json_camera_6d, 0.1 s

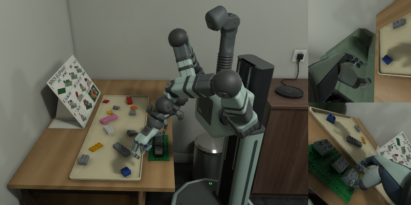R 20 141 1309, -2 89 46, -100 -2 -1, 37, tips 12 13 105, 20 63 105, 4 63 105, -9 36 47. L -44 191 1046, 0 88 48, 75 -32 59, 42, tips 13 -12 104, 20 -66 105, 6 -67 105, -8 -34 55. Base. Camera 1586, 0 -88 -48
{"right": {"position": [0.020, 0.141, 1.309], "rotation": [0.001, 0.460, -0.888, -1.000, -0.015, -0.009], "gripper": 0.037, "thumb": [0.012, 0.013, 0.105], "index": [0.020, 0.063, 0.105], "middle": [0.004, 0.063, 0.105], "ring": [-0.009, 0.036, 0.047]}, "left": {"position": [-0.044, 0.191, 1.046], "rotation": [-0.666, -0.359, 0.654, 0.746, -0.316, 0.586], "gripper": 0.042, "thumb": [0.013, -0.012, 0.104], "index": [0.020, -0.066, 0.105], "middle": [0.006, -0.067, 0.105], "ring": [-0.008, -0.034, 0.055]}, "base": [0.000, 0.000, 0.000]}

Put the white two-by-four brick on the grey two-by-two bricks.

{"right": {"position": [0.010, 0.124, 1.303], "rotation": [0.018, 0.461, -0.887, -1.000, -0.006, -0.024], "gripper": 0.043, "thumb": [0.012, 0.010, 0.105], "index": [0.020, 0.066, 0.105], "middle": [0.005, 0.067, 0.105], "ring": [-0.009, 0.036, 0.053]}, "left": {"position": [-0.044, 0.191, 1.046], "rotation": [-0.666, -0.359, 0.654, 0.746, -0.316, 0.586], "gripper": 0.043, "thumb": [0.013, -0.011, 0.104], "index": [0.020, -0.067, 0.105], "middle": [0.006, -0.067, 0.105], "ring": [-0.008, -0.033, 0.056]}, "base": [0.000, 0.000, 0.000]}
